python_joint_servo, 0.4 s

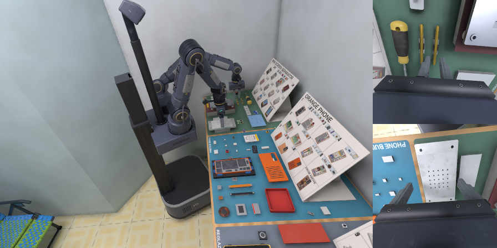R joints 3 15 2 134 -37 36 55, 311 -228 76, 0 0 -100, 42 91 0, 106. L joints -30 67 -19 61 -1 61 87, 585 0 49, 0 0 -100, -91 42 0, 22. Torso joints 497. Base. Camera -142 -1081 766, 21 79 -57, 91 -37 -19
right.servo_j([0.060, 0.269, 0.037, 2.338, -0.646, 0.625, 0.952])
right.gripper.move(0.106)
left.servo_j([-0.518, 1.171, -0.332, 1.058, -0.023, 1.062, 1.515])
left.gripper.move(0.022)
torso.move(0.497)
base.move(0.000, 0.000, 0.000)

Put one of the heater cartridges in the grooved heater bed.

left.servo_j([-0.506, 1.212, -0.330, 1.060, -0.020, 1.018, 1.515])
